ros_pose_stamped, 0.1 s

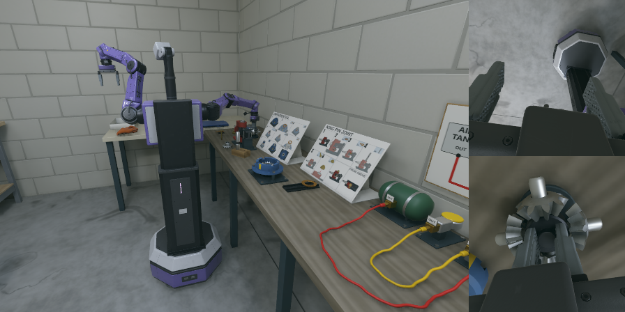R 476 -690 75, -1 1 -100, -82 57 1, 21. L 418 393 484, 0 0 -100, 0 -100 0, 94. Base. Camera -1439 24 556, 91 -25 -34, -27 -96 -1
right_pose: {position: {x: 0.4760, y: -0.6899, z: 0.0747}, orientation: {x: 0.465, y: -0.885, z: -0.005, w: 0.002}}
right_gripper: {position: 0.0214}
left_pose: {position: {x: 0.4176, y: 0.3932, z: 0.4842}, orientation: {x: -1.000, y: 0.000, z: 0.001, w: 0.001}}
left_gripper: {position: 0.0940}
base: {forward: 0.0000, left: 0.0000, turn_left: 0.000}

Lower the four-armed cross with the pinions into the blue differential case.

right_pose: {position: {x: 0.4754, y: -0.6891, z: 0.0849}, orientation: {x: 0.465, y: -0.885, z: -0.001, w: 0.002}}
right_gripper: {position: 0.0000}
left_pose: {position: {x: 0.4161, y: 0.3952, z: 0.4838}, orientation: {x: -1.000, y: 0.000, z: 0.000, w: 0.000}}
base: {forward: 0.0001, left: 0.0000, turn_left: 0.000}
